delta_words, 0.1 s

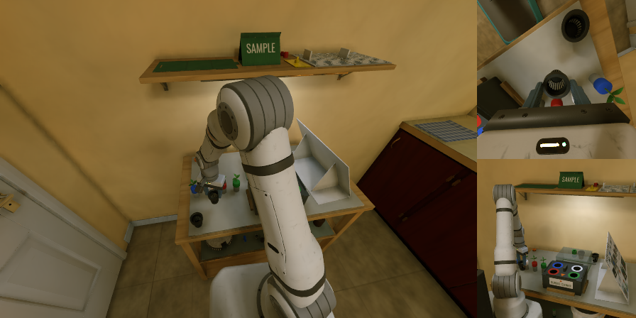R -114 623 444, 0 100 1, -97 -1 25, 54. Base. Camera 750, 0 68 74, 100 0 0

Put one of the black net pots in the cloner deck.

R right 44 up 37 away 1 cw 3 close 2 B500500500
